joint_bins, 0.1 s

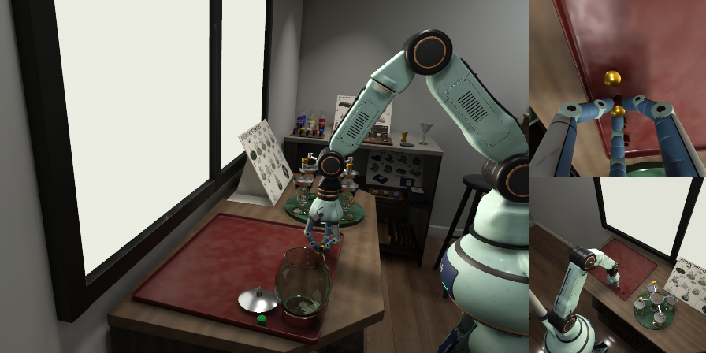R joints -5 33 115 0 28 45, 439 41 38, 0 1 -100, 76 -65 0, 15, tips 0 -15 144, 13 7 144, -14 8 144. Torso joints 315. Base. Camera 352 1048 562, 25 -92 -31, -96 -27 4

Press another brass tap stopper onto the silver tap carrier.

128 128 128 128 128 128 27 128 128 128 128 128 128 128 128 128 128 128 128 128
